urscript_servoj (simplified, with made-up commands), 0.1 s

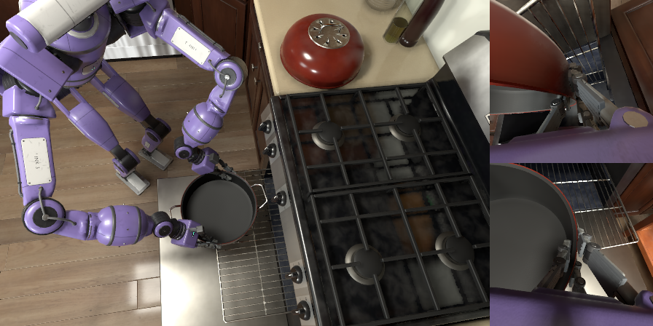R joints 75 61 -75 85 -153 22 57, 700 -168 563, 60 31 -74, 41 -91 -6, 5. L joints 107 34 -122 101 -152 80 -25, 571 91 561, 63 29 -72, -48 87 -7, 5. Torso joints 308. Camera 886 -315 1800, -21 36 -91, 80 60 5
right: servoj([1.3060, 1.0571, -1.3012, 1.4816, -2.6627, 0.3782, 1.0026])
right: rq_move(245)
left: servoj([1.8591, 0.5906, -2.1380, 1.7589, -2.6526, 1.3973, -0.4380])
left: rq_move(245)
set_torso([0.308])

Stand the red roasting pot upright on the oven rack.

right: servoj([1.3539, 0.9094, -1.3185, 1.3222, -2.6400, 0.3840, 0.9541])
right: rq_move(255)
left: servoj([1.8312, 0.6413, -2.1668, 1.6875, -2.6983, 1.3043, -0.4501])
left: rq_move(255)
